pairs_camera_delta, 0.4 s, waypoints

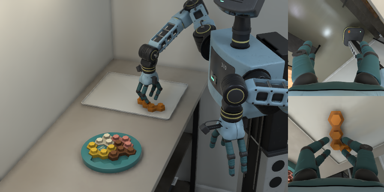R 23 5 2170, 1 86 51, 82 -30 49, 30, tips 19 -23 131, 19 23 131, -19 23 131, -19 -23 131. L 240 172 1379, 2 86 51, -29 -49 82, 112, tips 19 66 131, 19 -66 131, -19 -66 131, -19 66 131. Base. Camera 1174, -1 -86 -51

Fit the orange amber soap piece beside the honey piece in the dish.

R: position x=+1 y=+24 z=+13 rotation rx=+0.1 ry=-0.4 rz=-0.3 grip=+1 thumb thumb_x=+0 thumb_y=+1 thumb_z=+0 index index_x=+0 index_y=+0 index_z=+0 middle middle_x=+0 middle_y=+0 middle_z=+0 ring ring_x=+0 ring_y=+1 ring_z=+0 | L: position x=+0 y=+0 z=+0 | base forward=+0 left=+0 turn_left=+0.0
